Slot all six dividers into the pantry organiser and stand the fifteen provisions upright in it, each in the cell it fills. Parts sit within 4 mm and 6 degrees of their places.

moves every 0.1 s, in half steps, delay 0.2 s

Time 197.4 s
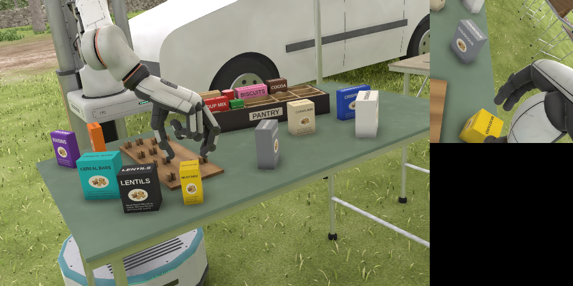C520 R471593489500600500600500501059t521527677i533607678m509607678r486557594l469555584e409506581

R499504501
R497512503
R497526503
R499534501t501503500i500497500m500497500
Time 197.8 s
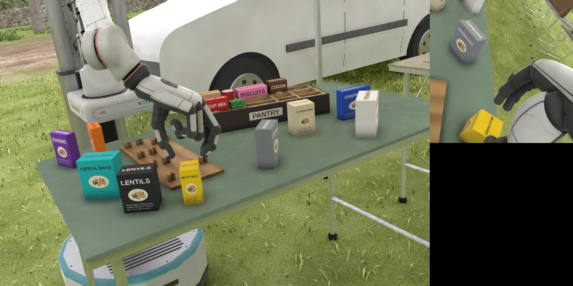C520 R471594489500600500600500501059t521527677i533607678m509607678r486557594l469555584e409506580

R499540501500498500500t501504500i500498500m500498500
R499538501t501510499i500495499m500495499r499501497l501501498
R499528501t500502500i500498500m500498500r499500500l501500500
R500516503t500498500m500499500r500500501
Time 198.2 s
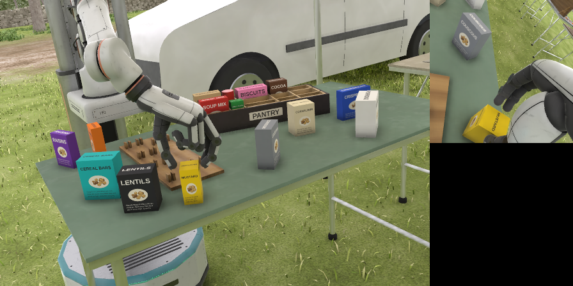C520 R471602490500600501600500502053t521530676i533605678m509605678r486557594l469555584e409510579

R500506503
Rl500500501
R499498501
Rt500502500i500497500m500497500
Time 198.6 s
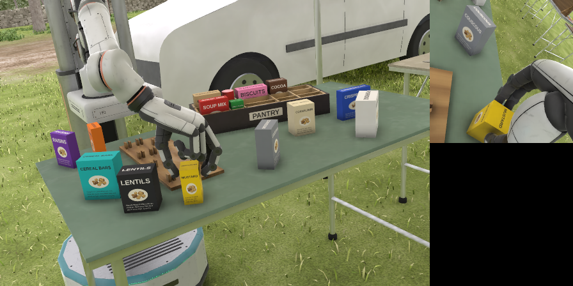C520 R471606490500600500600500502052t521530676i533603678m509603678r486557594l470555585e409511578

Rt500504500i500495500m500495500
Rt500504500i500495500m500495500
Rt500504500i500495500m500495500
Rt500503500i500498500m500499500
Ri500498499m500498499
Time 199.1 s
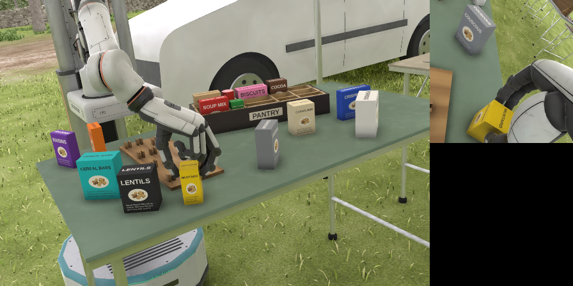C520 R471606490500600500600500502044t522533676i533598678m509598678r486557594l470555585e409511578

Rt500510498i500495498m500495498r500501496l500501497
Rt501516496i499491498m499492497r500500496l501500496
R499496501t501518496m499492497r500500496l501501496
R500490503t501518496i499491498m499491497r500500496l501501496
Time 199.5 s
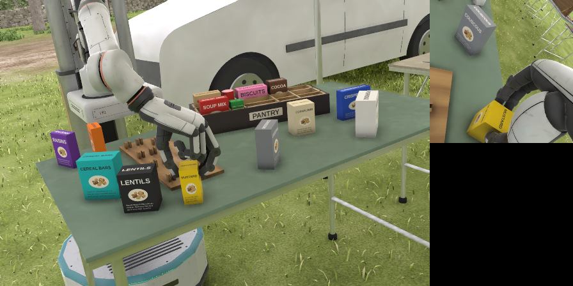C520 R471606490500600500600500502040t521535676i534596678m509597678r486557591l470556582e409511578

R500478506i499490498r500500496
R502458520r500501496l501501497
R508444537r500501496l500501497
R515438563500498500500
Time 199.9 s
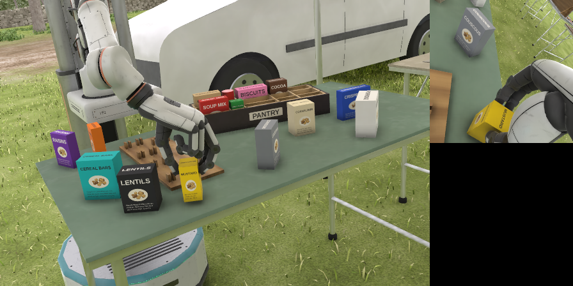C520 R471602491500600500600500502039t521535676i534596678m508596677r486557586l470557578e409507580

R519446584501496501500r499501496l500501497
R522456598501496501500
R523466605500496500500t502518496r499501497l500501497
R523472608500494500500
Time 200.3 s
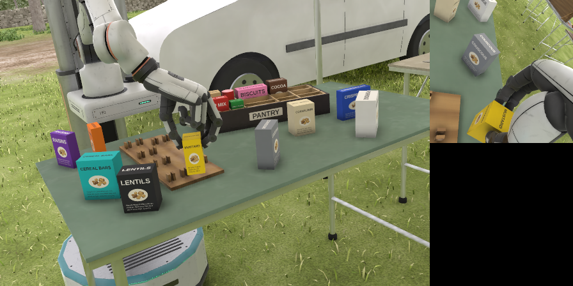C520 R475590508500600500600500503039t521535676i534596678m508596677r486559582l470559574e409489592

R524476607r500502498
R526476608503496500500
R524474607503494500500
R524474607503494500500
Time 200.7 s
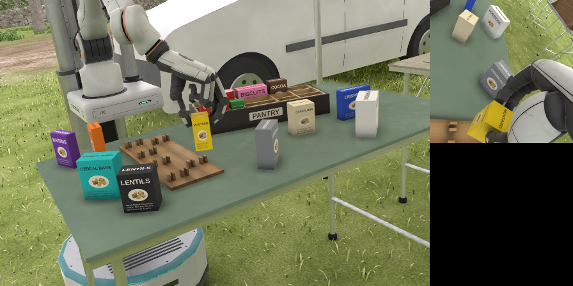C520 R481585531500600499600500506039t521535676i534596678m508596677r486560580l469559572e408474608

R523476605
R523476605503496500500
R524474607503494500500
R524474607503494500500
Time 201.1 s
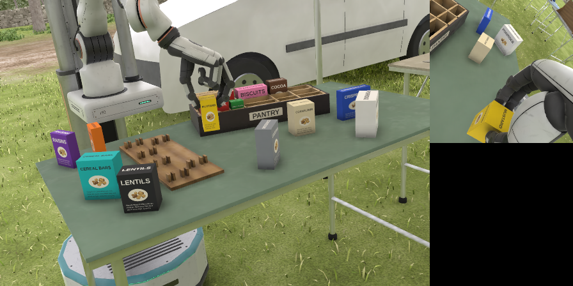C520 R486580555500600499600500510039t521535676i534596678m508596677r486560579l469559572e406465624

R523474605503496500500
R523474605503496500500
R523474605503496500500
R523476605501494499500
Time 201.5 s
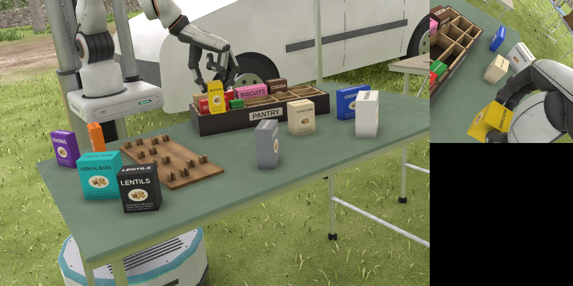C520 R492575578500600500599500513039t521535676i534596678m508596677r486560579l469559572e401460638

R523478605501494499500
R523484608
R523490605503496500500
R523494605501494499500
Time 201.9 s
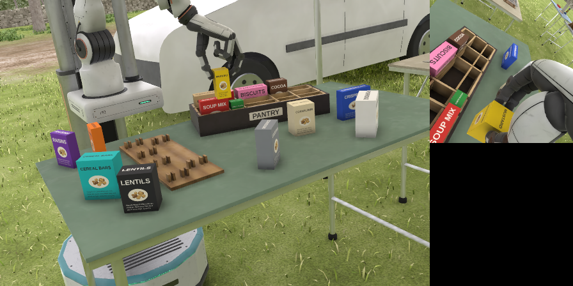C520 R497571602500600499599500516039t521535676i534596678m508596677r486560579l469559572e395457649

R523498605501494499500
R520508594
R515518574501498499500
R509524544
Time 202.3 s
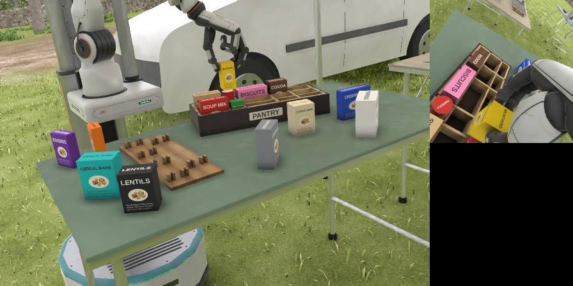C520 R503571624499600499598501519039t521535676i534596678m508596677r486560579l469559572e391456654

R504522518
R498514504
hold
R499498499
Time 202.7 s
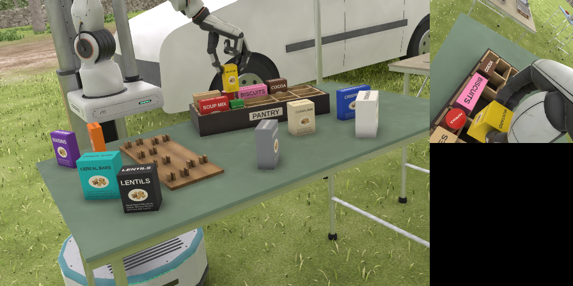C520 R504576631500600500598501520039t521535676i534596678m508596677r486560579l469559572e392457654

hold
Rm500492498r499501500
hold
R497498497
hold
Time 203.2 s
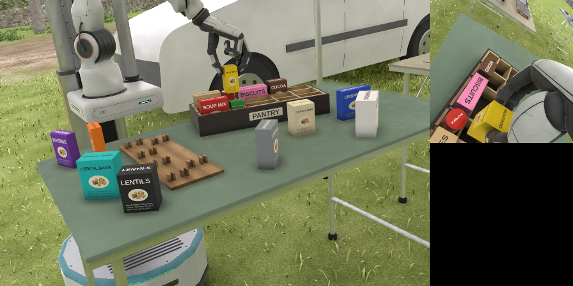C520 R504576631500600500598500520039t521535676i534596678m509596678r486561580l469559572e392457654

R497498497
R496498498500498500500
hold
hold
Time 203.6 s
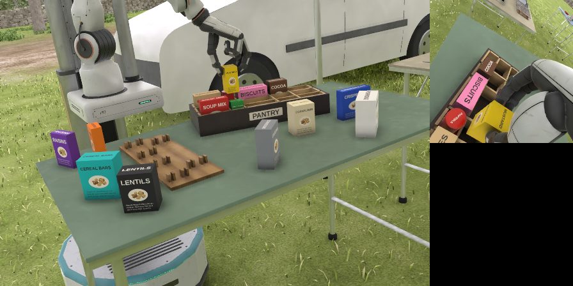C520 R504576630500600500598500520039t521535676i534596678m509596678r485561580l469559572e393457654

R499500499
R500506500503502500500
R500518500
R499530499
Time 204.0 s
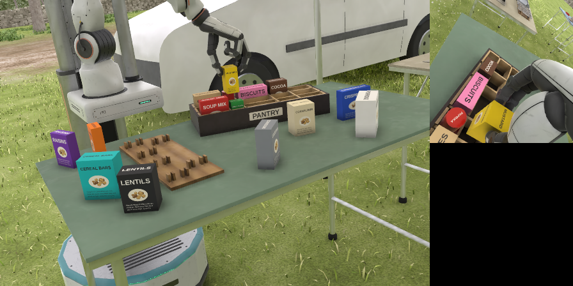C520 R504577630500600501598500520039t521535676i534596678m509596678r485561580l469559572e393457653

R499538499
R497542500
R497534500
R496522498
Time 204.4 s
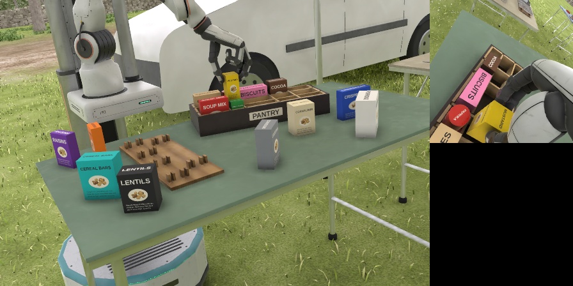C520 R504585630499600501598500520039t521535676i534596678m509596678r485561580l469559572e399457651

R497512500
R497506500
hold
R497498500
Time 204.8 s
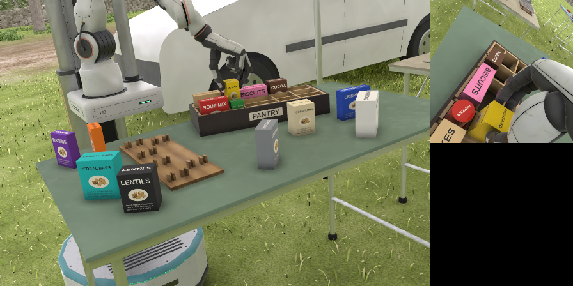C520 R504589630500600501598500520039t521535676i534596678m509596678r485561580l469559572e401458650

hold
hold
R499502501
R499510501
R497526500
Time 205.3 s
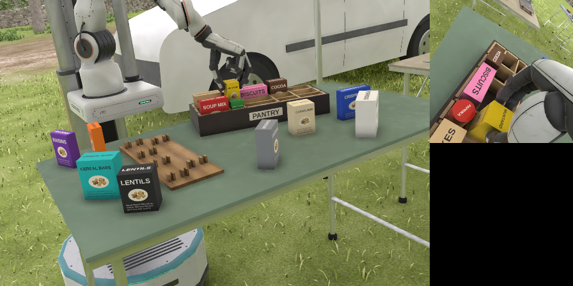C520 R504590630500600501598500520039t521535676i534596678m509596678r485561580l469559572e401458650

R497538500
R497544500
R497542500
R497530500
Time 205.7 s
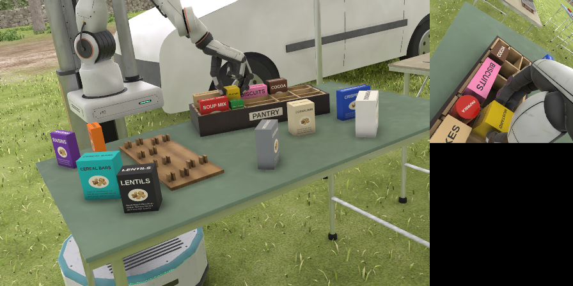C520 R504598631500600501598500520039t521535676i534596678m509596678r485561580l469559572e407459647

R499516499t502514497i499493498m500494498
R499504499t501505499i500498499m500498499
Rt500499500i500501500m500501500
Ri500501500
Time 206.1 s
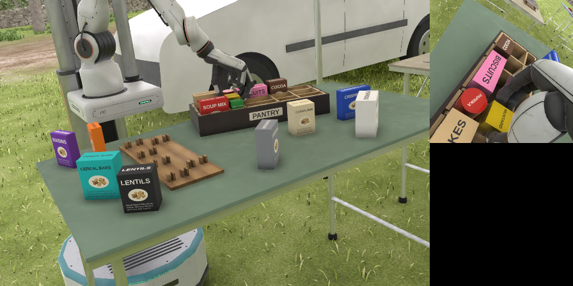C520 R504603630500600501598500520040t522535676i534596678m509596678r485561580l469559572e411461646

Rt500499500i500502500m500502500
Rt500498500i500502500m500503500
Rt500496500i500505500m500506500r500499502l500499502
Rt500496500r500500505
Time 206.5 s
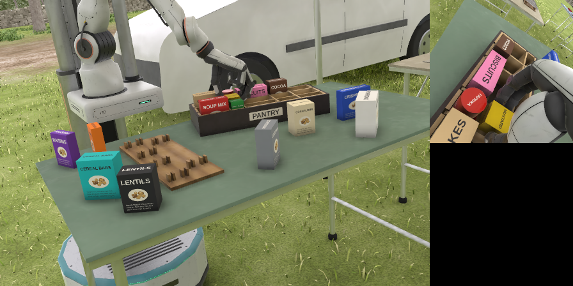C520 R504603630500600501598500520045t522532676i534599678m509599678r485561580l469559572e411461646

Rt500498500r500498505l501497507
Rr501496506l501499504
Rr501497506l502497505
R497486500r500498505l501498504
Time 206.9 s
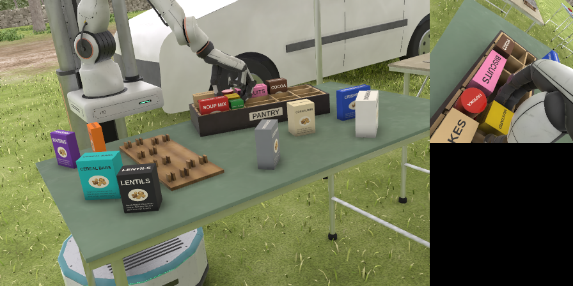C520 R504603630500600501598500520053t521529676i534603678m509603678r486558586l469557578e411461646

R499470499t500497500i500503500m500503500l501498504
R503450497t500492500i500509500m500508500r500500503
R510436490t500487500i500514500m500513500l500501502
R528438474t500488500i500512500m500512500r500501502
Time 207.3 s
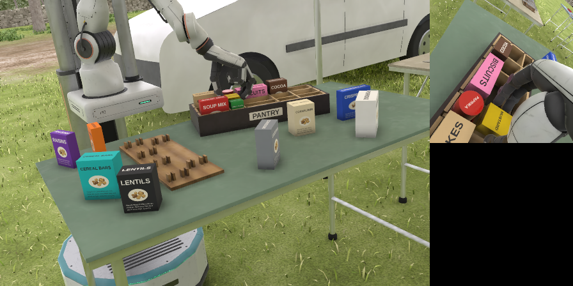C520 R505596630500600501598500520059t521526676i534606678m509607678r486556591l470554582e406459647

R546452456l500501502
R564474442
R574492433500498500500r500500501
R578502428
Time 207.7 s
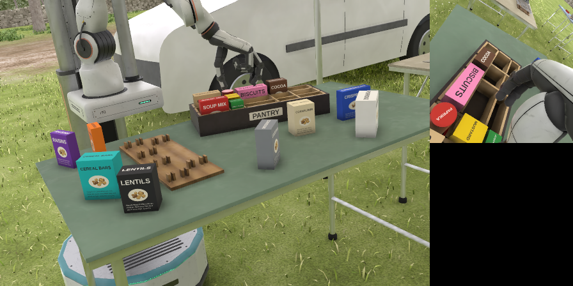C520 R514586622500600501598500520083t521515676i534618678m509619678r486557593l469555585e409460645

R578506428
R578506428
R580506430497500497500
R580504430
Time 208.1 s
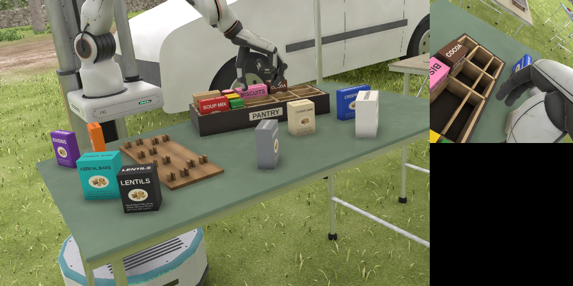C520 R532588606498600502598501521083t521514676i534618678m509619678r486557594l469555585e425468635

R578506431
R571510435499500496500
R562514446
R542516466
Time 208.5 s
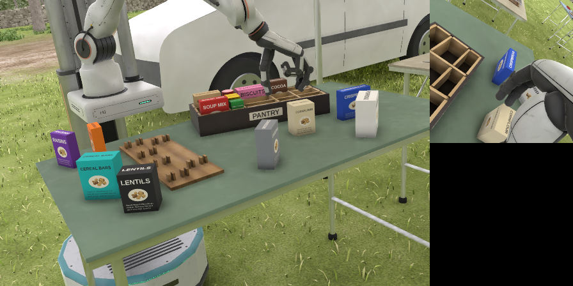C520 R549590590498600501598502522083t521514676i534618678m509619678r486557594l469555585e438481625

R522516482
R507508493
hold
hold
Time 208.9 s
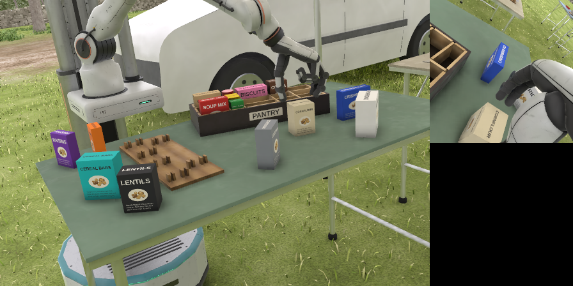C520 R556594585499600501598501521083t521514676i534618678m509619678r486557594l469555585e444488622

hold
hold
hold
R499496501
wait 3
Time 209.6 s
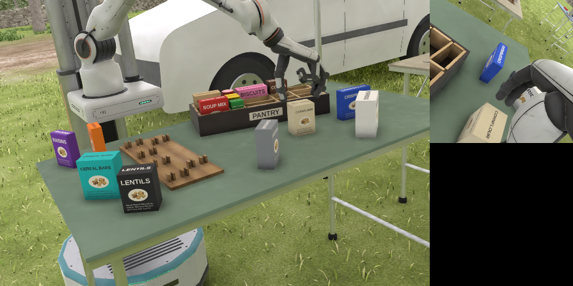C520 R556593585500600500598500521083t521514676i534618678m509619678r486557594l469555585e443488622

R497502503
R496510501
R497520500
R497526500t500504500i500497500m500497500
R497530500i500498500m500499500l501500499
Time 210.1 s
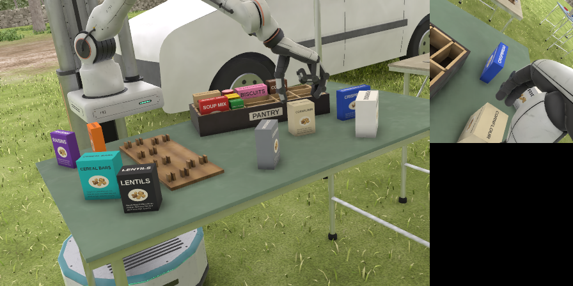C520 R556595585500600500598500521083t521514676i534618678m509619678r486557594l469555585e444488622

R497530500t500510500i500496500m500496500r500501497l501500497
R499522501t500502500i500499500m500499500r499500500l501500500
R497512503t500499500m500499500r500500501l500500501
R497504503
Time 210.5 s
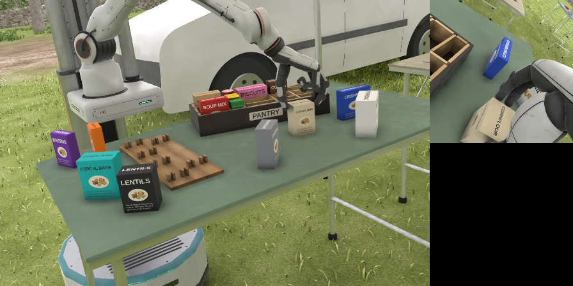C520 R556602585500600501598500521073t521521676i534615678m509616678r486557592l470556583e446491620

hold
hold
Rt500503500i500497500m500497500
Rt500505500i500495500m500495500
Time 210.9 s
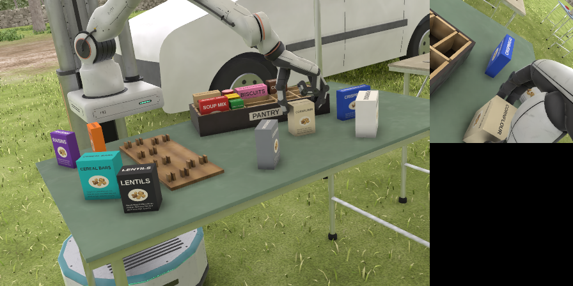C520 R556603585500600500598500521076t521518676i534615678m509616678r486557594l470555585e446491620

Ri500495500m500495500
Rt500504500i500495500m500495500
Rt500499500i500495500m500495500
Rt500502500i500499500m500499500
Rt501510499i499497499m500497499r500500497l500500497
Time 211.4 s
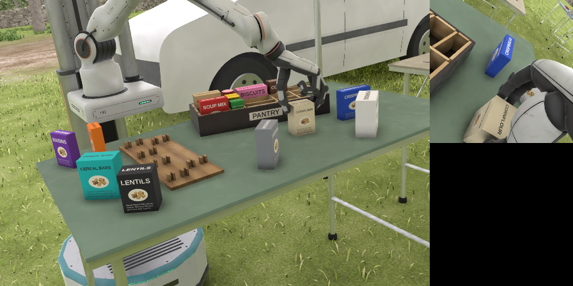C520 R556603585500600500598500521067t521522677i534609678m509609678r486557594l470555585e446491621

Rt501518498i499494499m500495498r500500496l501500496
R497496500t501520497i499492499m500492498r500500496l501501496
R497490500t501519497i499490499m500490498r500500496l501501496
R497478503i499489499r500500496l501501496
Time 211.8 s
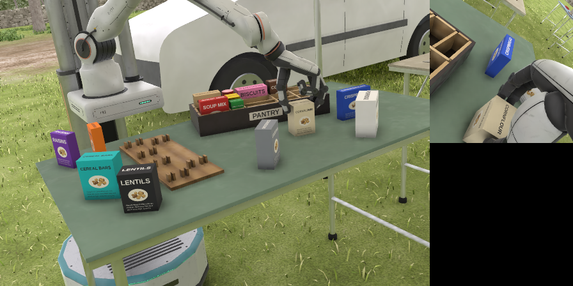C520 R556603585500600500598500521064t521524676i533609678m509609678r486557590l470556581e446491620

R497458517r500500496
R495440535r499501496l500501497
R492430555r499501496l500501497
R490428570
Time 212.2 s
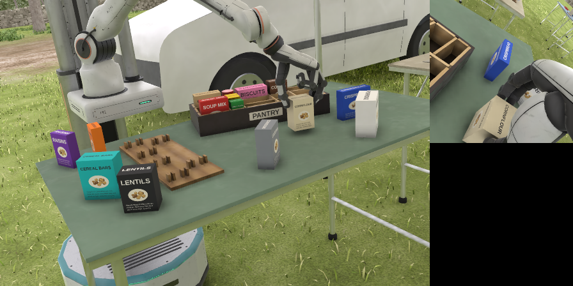C520 R555596589500600500598500521063t521524676i533608678m509608678r486557585l470557577e443486624

R489430582r500501497l500501497
R489434587
R488442592r500502498l500501498
R486450596
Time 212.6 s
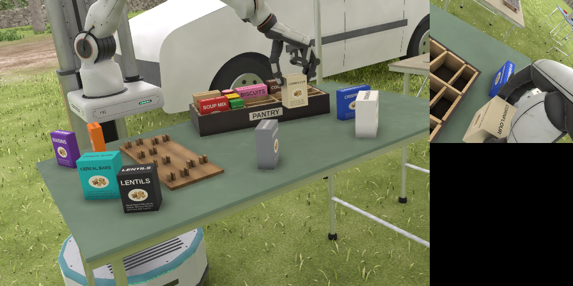C520 R554581606500600500598500521063t521524676i533608678m509608678r486558581l469559573e436476634

R486458599
R489462599r499502499
R488470592
R489482579500500500500
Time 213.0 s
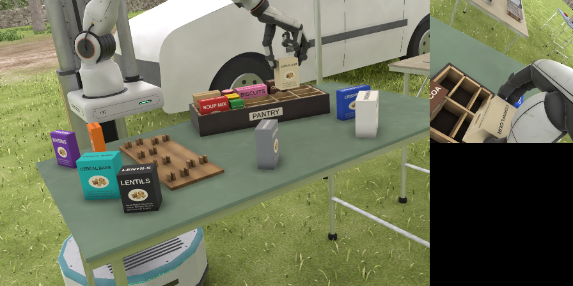C520 R551572627500600500598500521063t521524676i533608678m509608678r486560580l469559572e428468644

R492494555
R495504527501500501500
R497504508
hold
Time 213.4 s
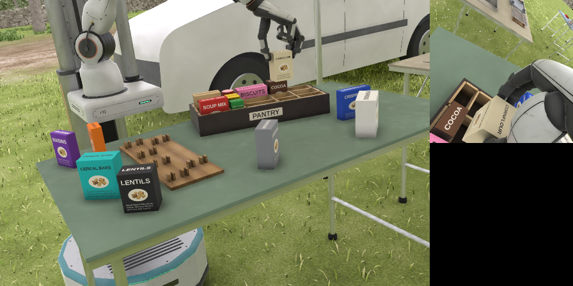C520 R550571640500600499598500521063t521524676i533608678m509608678r485561580l469559572e425466648

hold
R497496500
hold
R497498500
R497502500501500499500
R497514500
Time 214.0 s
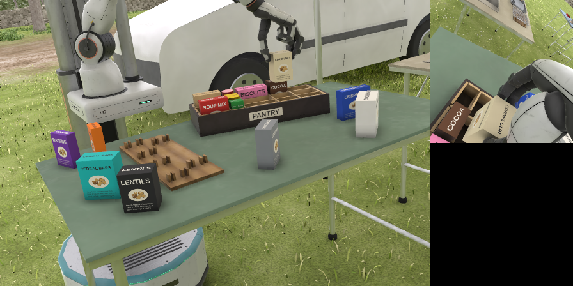C520 R550571640499600500598500521063t521524676i533608678m509608678r485561580l469559572e425466648

R497524500
R499536501
R499542501
R497542500
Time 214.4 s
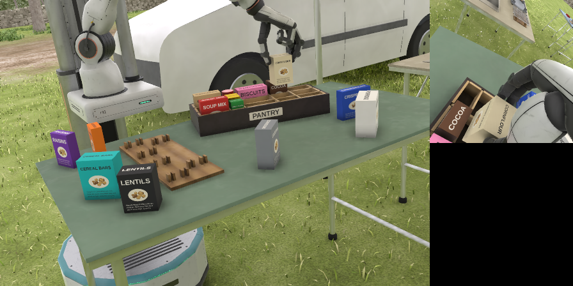C520 R550576640500600501598500521063t521524676i533608678m509608678r485561580l469559572e428467648

R497532500
R497522500
R497514500
R497506500
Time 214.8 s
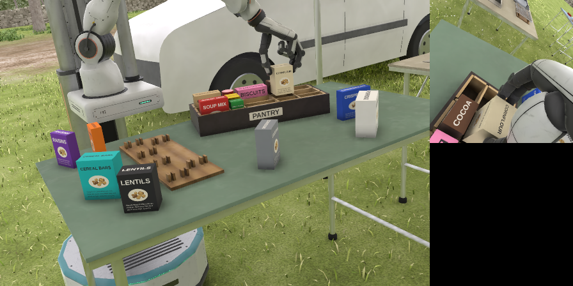C520 R550585640500600501598500521063t521524676i533608678m509608678r485561580l469559572e431469647

R497504500
hold
hold
hold
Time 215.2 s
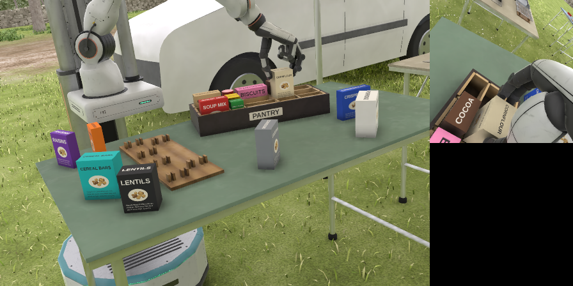C520 R550587640500600501598500521063t521524676i533608678m509608678r485561580l469559572e432470647

R499502501
R499508501
R497524500501500499500
R497536500
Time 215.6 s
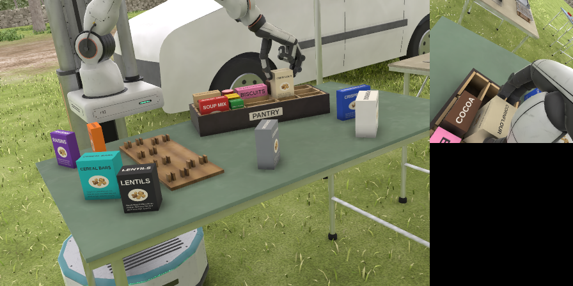C520 R550588640500600501598500521063t521524676i533608678m509608678r485561580l469559572e432470647

R497546500
R497544500
R496530501
R497514500t500514498i500493499m499493498
